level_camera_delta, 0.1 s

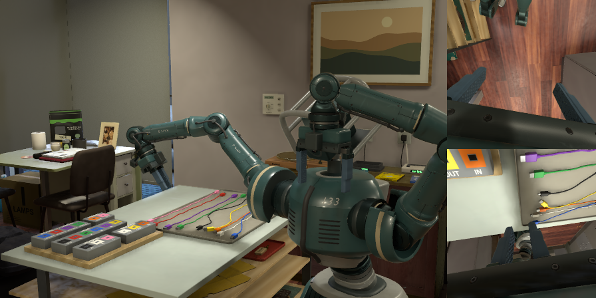R -210 453 1867, 49 85 -19, 37 0 93, 24. L 216 279 1166, 0 100 0, 66 0 -75, 110. Base. Camera 633, 0 17 99, 100 1 0

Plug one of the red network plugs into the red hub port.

R496508516500519500500 L500500500 B500500500
